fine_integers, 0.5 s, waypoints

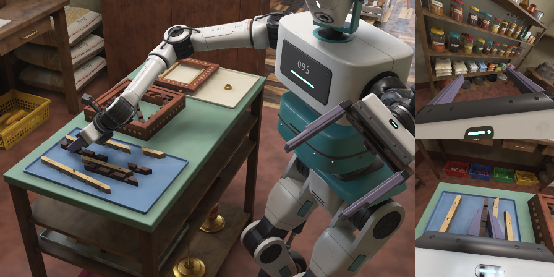R 650 -428 26, 43 -58 -70, -80 -60 0, 18. L 425 424 440, 95 8 -29, 20 -88 44, 128. Base. Camera 885 931 967, -38 -73 -57, -89 45 1
64996,-42819,2585,23321,-11731,9821,1825,42451,42445,43983,22652,6446,17056,12800,0,0,0

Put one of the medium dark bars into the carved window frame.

64996,-42825,2734,23320,-11734,9817,25,42454,42446,43979,22652,6446,17055,12800,-27,-1,-2
